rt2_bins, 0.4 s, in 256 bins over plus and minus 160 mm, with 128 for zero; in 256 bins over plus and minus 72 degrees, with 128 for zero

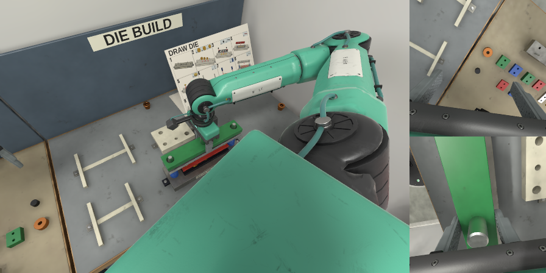R 379 -341 128, -1 -3 -100, 97 -24 0, 52. L 600 140 253, 0 0 -100, -15 99 0, 110. Base. Head -47 53. Camera 107 -56 686, 41 -44 -80, -73 -69 0

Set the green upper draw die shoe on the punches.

0 128 128 116 128 128 128 159 128 128 128 128 128 128 0 128 128 128 128 128
